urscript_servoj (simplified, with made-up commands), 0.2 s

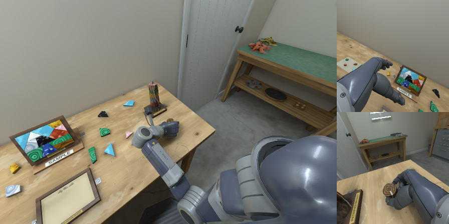R joints -59 20 36 88 -72 -97 134, 490 -193 838, 66 -29 -69, -33 -94 8, 22, tips 15 20 124, 16 71 125, 6 44 68, -10 40 60, -21 39 55. L joints 98 45 -32 130 62 -97 65, 361 422 1086, 66 -38 -64, -50 -87 0, 96, tips 15 12 123, 21 -106 124, 4 -106 125, -13 -107 122, -28 -104 102. Torso joints 536. Base. Head -21 48. Camera 106 -27 1396, 62 -24 -74, -36 -93 0
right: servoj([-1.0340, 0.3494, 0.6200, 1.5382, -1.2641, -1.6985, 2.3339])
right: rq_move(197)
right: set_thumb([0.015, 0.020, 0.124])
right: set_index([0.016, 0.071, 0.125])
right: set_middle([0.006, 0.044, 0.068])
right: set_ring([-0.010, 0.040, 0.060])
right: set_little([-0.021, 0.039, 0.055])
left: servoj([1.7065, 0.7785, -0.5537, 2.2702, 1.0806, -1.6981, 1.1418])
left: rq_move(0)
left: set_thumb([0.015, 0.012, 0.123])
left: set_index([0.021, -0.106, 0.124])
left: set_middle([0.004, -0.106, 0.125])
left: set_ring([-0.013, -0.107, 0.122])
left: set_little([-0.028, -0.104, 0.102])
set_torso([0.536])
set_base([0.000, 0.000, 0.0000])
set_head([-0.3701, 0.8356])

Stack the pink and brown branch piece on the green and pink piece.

right: servoj([-1.0347, 0.3503, 0.6189, 1.5428, -1.2651, -1.7016, 2.3296])
right: rq_move(236)
right: set_thumb([0.017, 0.040, 0.120])
right: set_index([0.018, 0.052, 0.120])
right: set_middle([0.006, 0.044, 0.066])
right: set_ring([-0.010, 0.040, 0.059])
right: set_little([-0.021, 0.040, 0.054])
